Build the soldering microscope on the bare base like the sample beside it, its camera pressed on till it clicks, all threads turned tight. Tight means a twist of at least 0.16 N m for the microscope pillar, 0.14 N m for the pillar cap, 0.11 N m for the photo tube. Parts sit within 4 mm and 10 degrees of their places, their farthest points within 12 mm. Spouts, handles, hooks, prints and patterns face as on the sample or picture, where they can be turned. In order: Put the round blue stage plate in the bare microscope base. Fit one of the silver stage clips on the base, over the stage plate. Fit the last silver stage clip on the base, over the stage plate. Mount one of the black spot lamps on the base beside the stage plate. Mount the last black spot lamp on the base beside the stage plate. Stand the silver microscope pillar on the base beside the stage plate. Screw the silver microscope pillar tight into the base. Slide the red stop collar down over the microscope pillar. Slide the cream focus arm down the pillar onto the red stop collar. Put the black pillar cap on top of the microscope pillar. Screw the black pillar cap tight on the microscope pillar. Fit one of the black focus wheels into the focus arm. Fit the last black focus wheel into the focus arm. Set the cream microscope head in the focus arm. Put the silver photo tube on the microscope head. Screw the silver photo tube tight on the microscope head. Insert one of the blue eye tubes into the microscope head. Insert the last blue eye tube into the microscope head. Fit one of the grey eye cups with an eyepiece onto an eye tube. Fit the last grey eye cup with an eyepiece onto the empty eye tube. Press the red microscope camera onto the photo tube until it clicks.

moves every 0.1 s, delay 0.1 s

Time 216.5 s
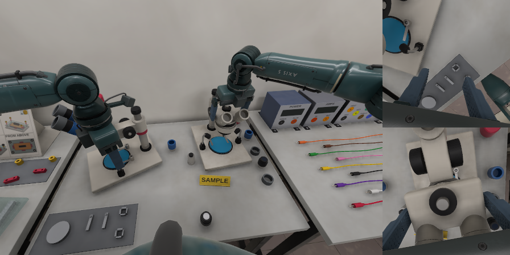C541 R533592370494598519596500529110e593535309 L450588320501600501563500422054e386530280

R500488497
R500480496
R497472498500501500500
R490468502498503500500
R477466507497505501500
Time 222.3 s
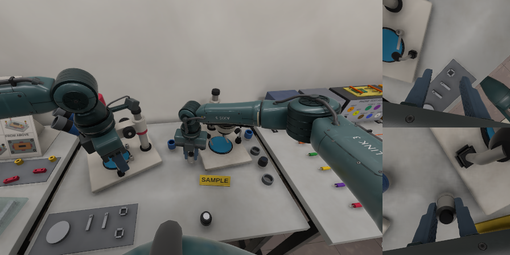C541 R499627351499600500599501487027e564551317 L460588315511599512551505414044e385531279

R500453512500495500500 L558502485523522488500
R500448517500494500500 L560502491525522489500
R502449521500494500500 L561502498526521490500
R503450524500493500500 L560502510527520492500
R506451526500494500500 L557502522528518493500
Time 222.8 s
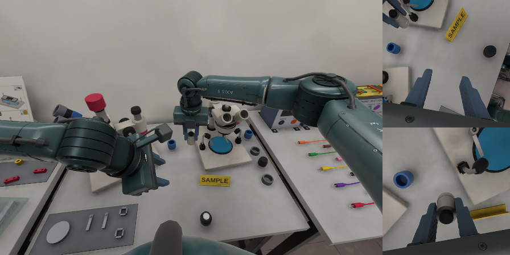C541 R499603359499600501600501497027e563539318 L490590310540582542520537409044e395538290

R509452527500494500500 L548502536530517494500
R513453527501494500500 L538501547531515495500e519522511
R519455525501493500500 L528500555532513496500
R526458522501493500500 L521499559533512497500
R535464517501494500500 L512499561534510498500
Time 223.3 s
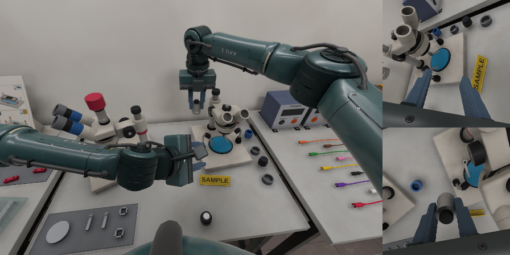C541 R505581372499600501600501508027e559530318 L511589328559552562504575434044e404547296

R542472510500494500500 L507498561535507499500
R548486501500494500500e538489494 L504497560535505500500
R547500493500494499500e545495492 L504497556533503500500
R534510492500496499500e537503493 L502499543525501500500e519552486
R519514494500497500500 L501501529516500500500e517542486
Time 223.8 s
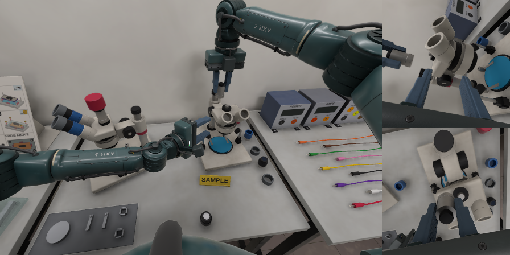C541 R527570375499600502598500519027e573524315 L516587358570509571500599487044e409569293

R506510497 L499501516509499500500
hold
hold
hold
R501505500 L503500505
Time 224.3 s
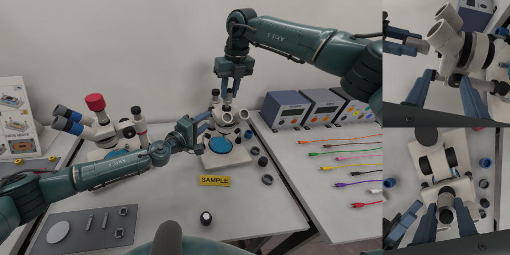C541 R531574374499600502598500521027e579526314 L517588366569498572500600503044e414581289

R501509499 L508500509
R501511499 L511499512
R500509500 L512500513
R500507500 L511500513
R500504500499501500500 L510500511
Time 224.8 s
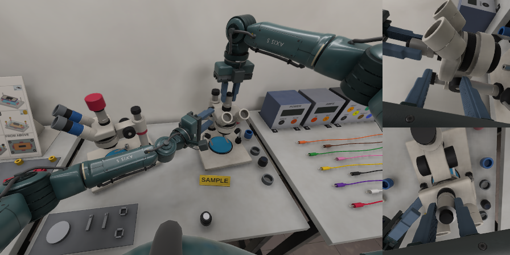C541 R532578374499600502598500521027e580529314 L521588371569498572500600503044e421581291

R500502500499508500500 L506500506
R500501500500517500500
R500501500499533500500
R500501500499547501500
R500501500500554501500
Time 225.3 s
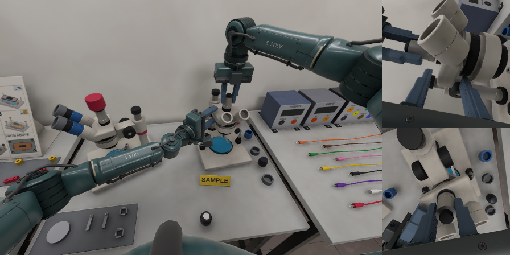C541 R532578374499600502600501496027e580529314 L523588373569498572500600503044e423582292

R500501500499555501500
R500501500499555501500
R500501500500556501500
R500501500499556501500
R500500500499556501500
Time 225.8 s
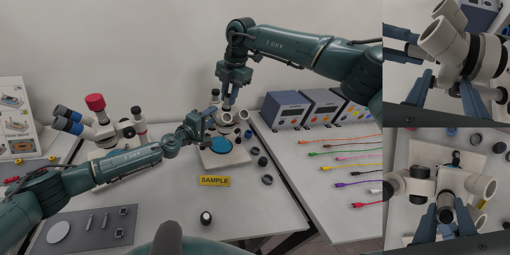C541 R532579374499600502553502415027e580528314 L523588373569498572500600503044e423582292

R500500500500555501500e499494500
R500500500499555501500
R500500501499556501500
R499500501499556501500
R499500501500556501500
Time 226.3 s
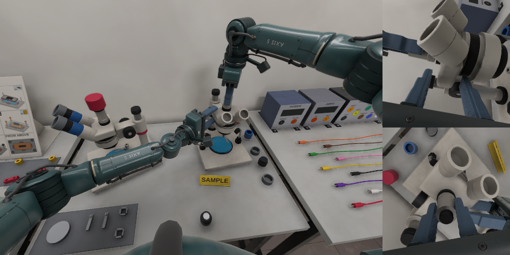C541 R532579374499600502458501409027e580526314 L523588373569498572500600503044e423581292

R500500500500556500500
R500500500499556501500
R500500500499555501500
R500500500499555501500
R500500500499556501500
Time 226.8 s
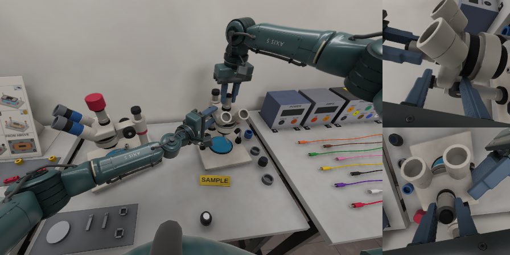C541 R532579374499600502401499486027e579525313 L523588373569498572500600503044e423581292

R500500501499556501500e498494499
R500500500499556501500
R500500500499555501500
R501500500499555501500
R501500500499556501500
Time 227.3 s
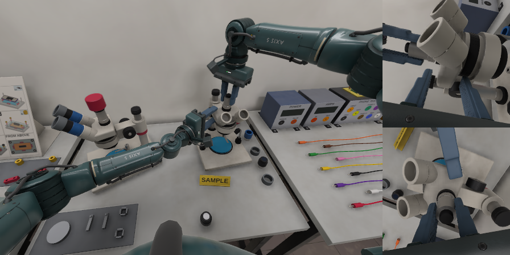C541 R532579374499600502442498581027e579523313 L523588373569498572500600503044e423582292

R500499500499556501500
R500499500500556501500
R500499500500552501500
R501499500500534501500 L500499500
R500499500
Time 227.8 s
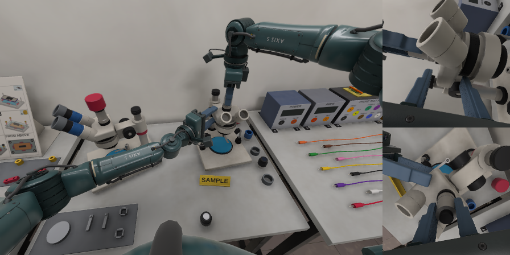C541 R532579374499600502532498595027e579522313 L523588373569498572500600503044e423582292

R500499500500502500500
hold
R500499500500499500510 L500500500500500500460
R500500500500492500508 L500500500500500500460
R500500499500482500500 L500500500500500500460
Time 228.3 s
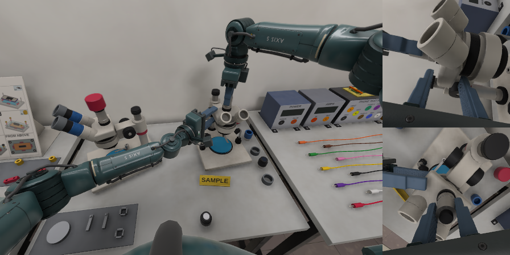C541 R532579374499600502533498594035e579522313 L523588373569498572500600503031e423582292

R500501499500466499500
R500501500501453499500
R500501500501446499500e500501501
R500500500500444499500
R500499500500443498500
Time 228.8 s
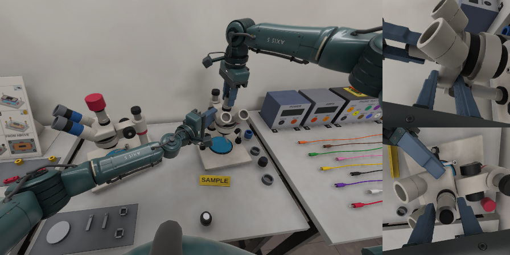C541 R532579374499600502464498593035e579523313 L523588373569498572500600503026e423581292

R500500500500443498500
R500500500500444499500
R500501500500444499500
R500501500500444499500
R500500499500443499500
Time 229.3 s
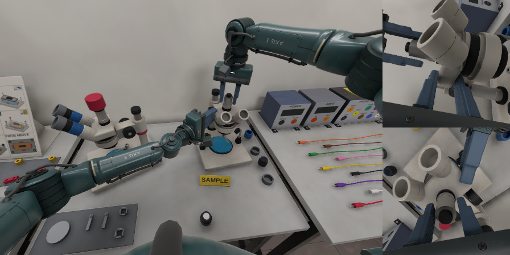C541 R532579374500600502400500510035e579525313 L523588373569498572500600503026e423581292

R500500500500444499500
R500500500500444499500
R500500500500444499500
R500500500500443499500e501500499
R500500500500443499500
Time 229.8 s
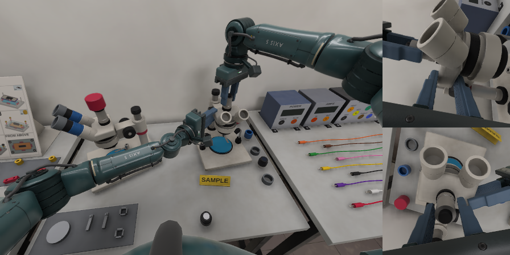C541 R532579374500600502439501421035e579527314 L523588373569498572500600503026e423581292

R500500500500443499500
R500500500500444499500
R500500500500444499500
R500500500500444499500
R500501500500444499500
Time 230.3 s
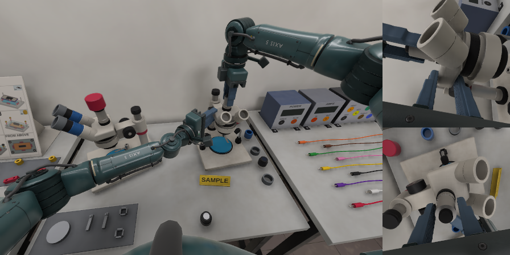C541 R532579374500600502534502406035e580528314 L523588373569498572500600503026e423581292

R500500500500444499500
R500500500500443499500
R500500500500443499500e500500500
R500500500500447499500
R500500500500466500500
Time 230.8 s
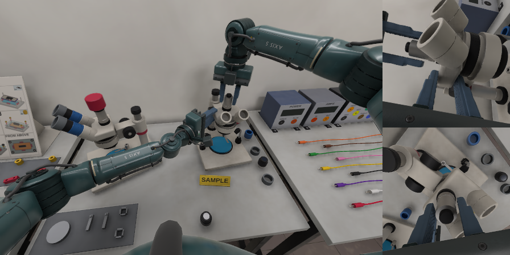C541 R532579374500600502595501469035e580529314 L523588373569498572500600503026e423581292

R500500500500487500500
R500500500500498500500
hold
hold
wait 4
R500500500500508500465
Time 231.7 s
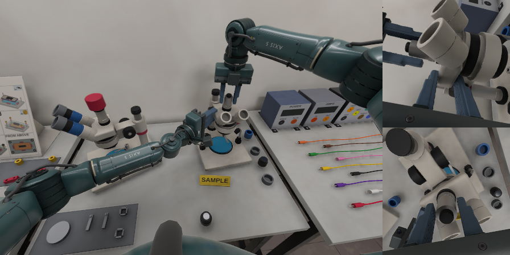C541 R532579374499600502599501489035e580529314 L523588373569498572500600503026e423581292

R500500500500518500500
R500500500500534501500
R500500500500547501500
R500500500500554501500
R500500500500556501500
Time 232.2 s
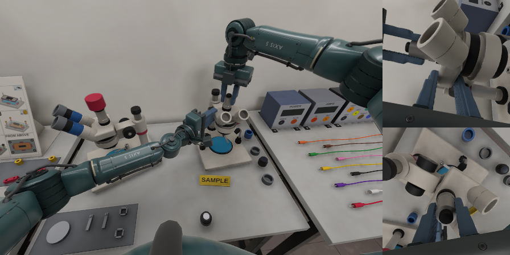C541 R532579374500600502580502440026e580529314 L523588373569498572500600503026e423581292

R500499500500557501500e499493499
R500499500500557501500
R500499499500557501500
R500499499500556501500
R500499499500556501500
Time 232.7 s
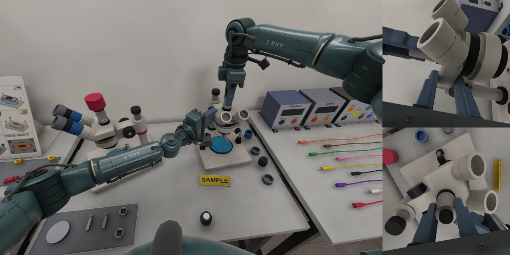C541 R532579374499600502481502402026e580527313 L523588373569498572500600503026e423581292

R500499499500556501500
R500499499500557501500
R500499499500557501500
R500499499500556501500
R500499499499556501500 L501500501
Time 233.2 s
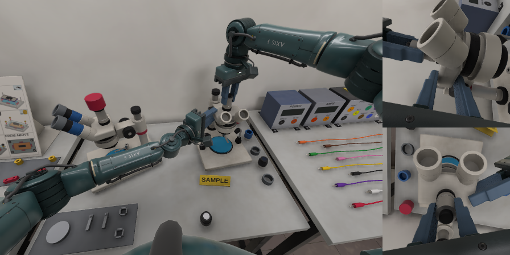C541 R532579374499600503407500464026e580526313 L523588373569497572500600503026e423582292

R500499499499556501500
R499499499499556501500
R499499499500556501500e499493499
R499499499500557501500
R499499499499557501500
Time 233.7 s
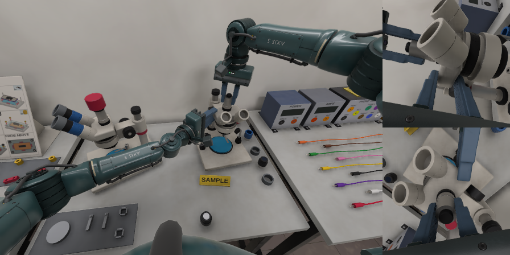C541 R532579374499600503420498559026e580524313 L523588373570498572500600503026e423582292

R499499499499556501500
R499498499500556501500
R499498499500556501500
R499498499499556501500
R499498500499553501500
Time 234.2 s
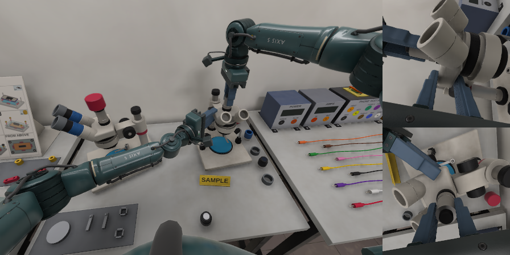C541 R532579374500600502507498600026e579522313 L523588373569498572501600503026e423582292

R499498500500534501500
R499498500500514501500
R499498499
R499498499500500500500
R499498499500498500510
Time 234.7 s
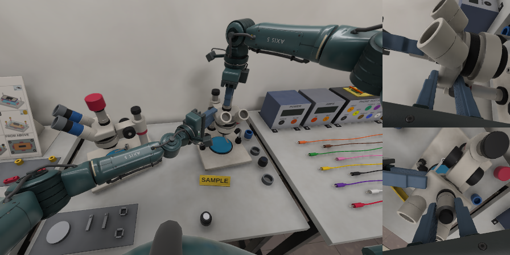C541 R532579374500600502537498593026e579522313 L523588373569498572500600503026e423581292

R499499499500491500509
R500501500500482500500
R501502501500467499500
R501501500500453499500
R500500500500445499500e500501500
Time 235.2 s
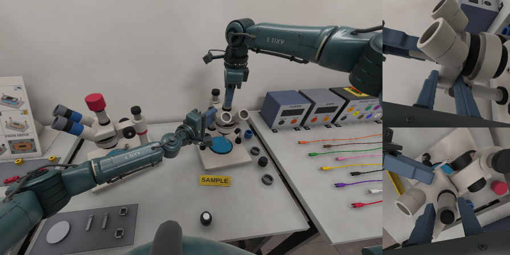C541 R532579374500600503503498600035e579523313 L524588373569498572500600503026e423581292

R500500500500444499500
R500500500500444498500
R500500500500444498500
R500500500500443499500
R500500500500443499500
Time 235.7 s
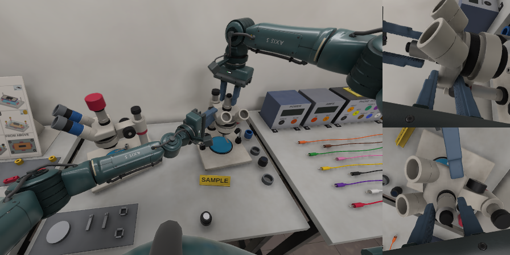C541 R532579374500600502412499548035e579524313 L524588373569498572500600503026e423581292

R501501500500444499500
R500500500500444499500
R500500500500444499500
R500500500500443499500
R500501500500443499500
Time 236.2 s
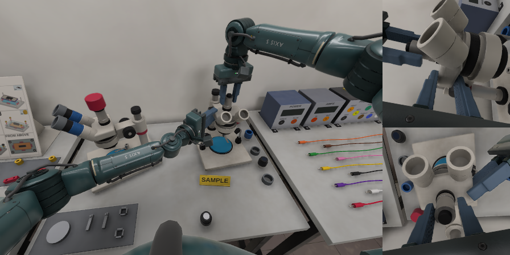C541 R532579374500600502413501451035e579526314 L524588373569498572500600503026e423581292

R500500500500444499500e501500499
R500500500500444499500
R500499500500444499500
R500501500500443499500
R500500500500443499500
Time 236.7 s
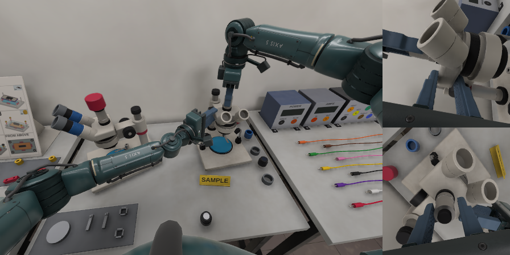C541 R532579374500600502495502400035e580527314 L524588373569498572500600503026e423581292

R500500500500444499500
R500500500500444499500
R500500500500444499500
R500500500500443499500
R500500500500443499500e500499500
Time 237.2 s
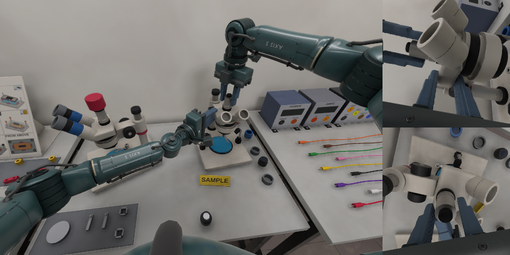C541 R532579374500600502582502442035e580529314 L524588373569498572500600503026e423581292

R500500500500447499500
R500500500500466500500
R500501500500487500500
hold
hold
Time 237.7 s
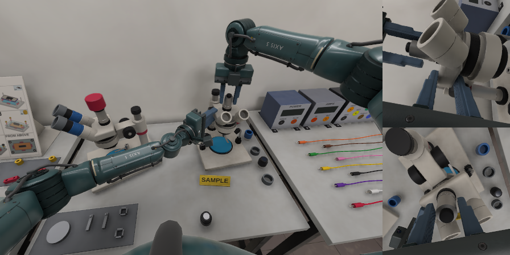C541 R532579374499600502599501489035e580529314 L524588373569498572500600503026e423581292

R500500500500508500465
R500499500500518500500
R500499500500534501500
R499499500500547501500
R499499500500555501500
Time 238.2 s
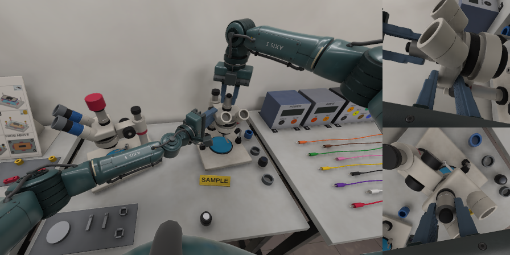C541 R532579374499600502585502448027e580529314 L524588373569498572500600503026e423581292

R500499500500556501500
R500499500500556501500
R500499500500557501500e500496499
R500499499500557501500
R500499499500556501500
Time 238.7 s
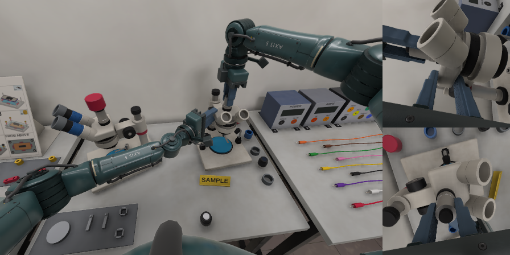C541 R532579374499600502501502400027e580528314 L524588373569498572500600503026e423582292

R500499499500556501500
R500499499500557501500
R500499499499557501500e498493499
R500499499499556501500
R500499498500556501500
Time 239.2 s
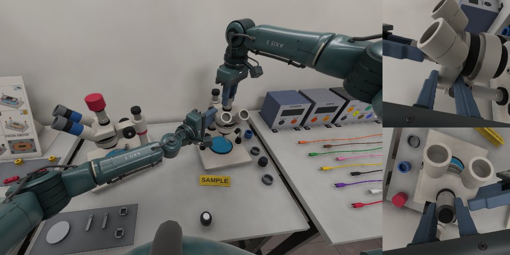C541 R532579374499600502422501438027e580526313 L524588373570498572500600503026e423582291

R499499498500556501500
R499499498499556501500
R499499498499556501500
R499499498499557501500
R499499498499557501500
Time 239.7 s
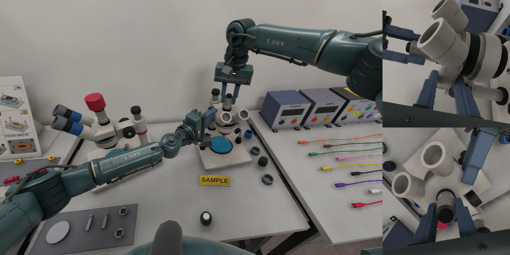C541 R532579374499600503405499532027e580525313 L523588373570497572501600503026e423582291

R498499498499556501500
R498499498500556501500
R498498499500556501500
R498498499499556502500
R498498499500556502500
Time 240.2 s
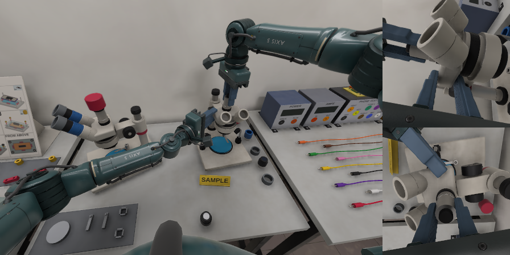C541 R532579374500600502477498597027e579523313 L523588373569497572501600503026e423582291

R498498499500553501500e498494499
R498498500500534501500
R498498500500513501500
hold
R498498499500500500500
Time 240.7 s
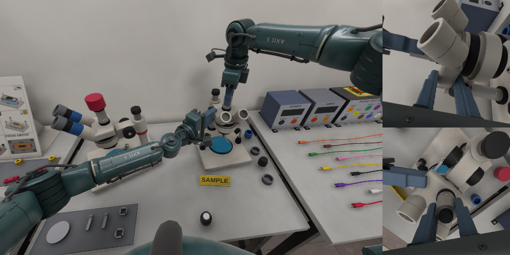C541 R532580374500600502537498593027e579522313 L523588373569498572500600503026e423581292

hold
hold
R499498500500491500510
R499499500500481500508
R499499499500465500500
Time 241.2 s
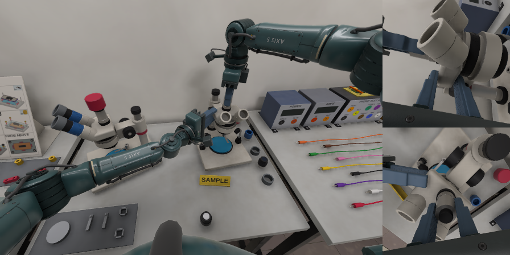C541 R532579374500600502530498595032e579522313 L523588373569498572500600503026e423582292

R500501499500452499500 L501500500500500500500
R500501500500445498500
R500501500500444498500
R500500500500444499500
R501500500500444499500e501501500
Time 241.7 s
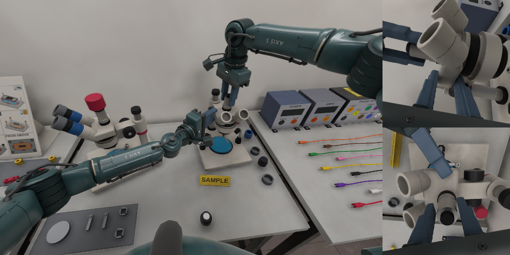C541 R532579374500600502438498578035e579524313 L524588373569498572500600503026e423581292

R500500500500444499500
R500500500500444499500
R500501500500443499500
R501500501500443499500
R500500500500444499500
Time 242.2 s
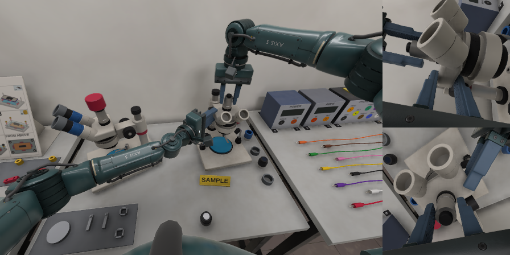C541 R532579374499600502401500489035e579526313 L524588373569498572500600503026e423581292

R500500500501444499500
R500500500501444499500
R500500500500443499500
R500500500500443499500
R500500500500444499500e499498500
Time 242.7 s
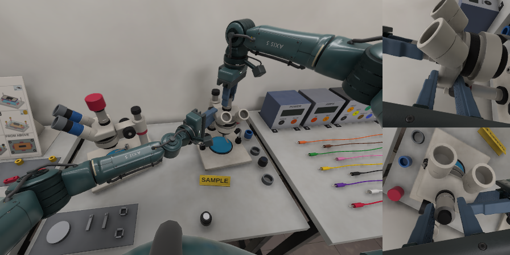C541 R532579374499600502447502415035e580527314 L524588373569498572500600503026e423581292

R500500500500444499500
R500500500500444499500
R500500500500444499500
R500500500500443499500
R500500500500443499500
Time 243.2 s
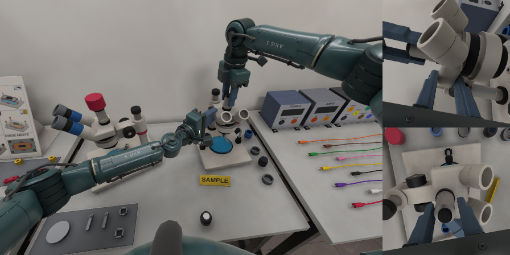C541 R532579374499600502543502410035e580528314 L524588373569498572500600503026e423581292

R500501500500444499500
R500500500501444499500
R500500500501447499500
R500500500500466499500
hold
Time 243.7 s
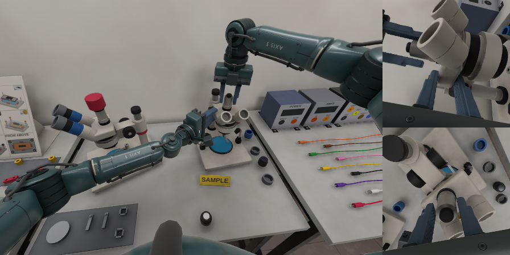C541 R532579374499600503599501484035e580529314 L524588373569498572500600503026e423581292

R500500500500498500500
hold
R500500500500501500465
R500500500500508500500
R500500500500517500500
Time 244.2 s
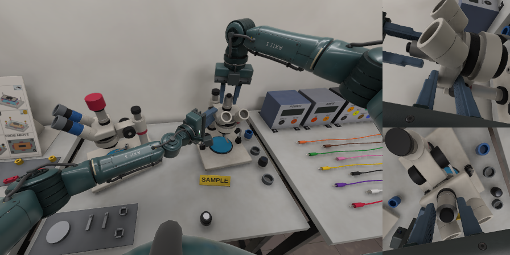C541 R532579374499600502599501488030e580529314 L524588373569498572500600503026e423581292

R499500500500533501500
R499500500500546501500
R500500500500553501500e500495499
R500500500500554501500
R500500500500555501500
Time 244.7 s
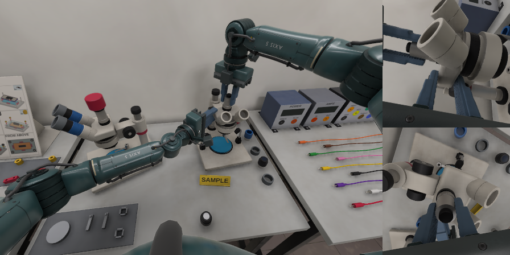C541 R532579374500600502567502426026e580529314 L524588373569498572500600503026e423581292

R500500499500555501500
R500500499500555501500
R500500499500555501500
R500500499500555501500
R500500499500555501500
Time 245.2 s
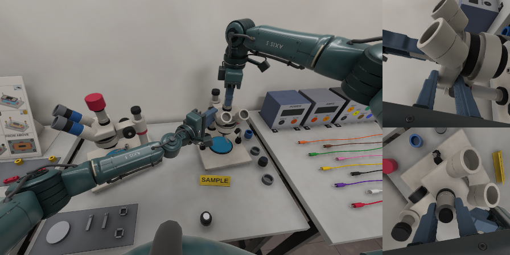C541 R532579374499600502466502406026e580527314 L524588373569498572500600503026e423581292

R500500499500554501500
R500500499500554501500e500495499
R500500499499555501500
R500500498499555501500
R499499498500555501500
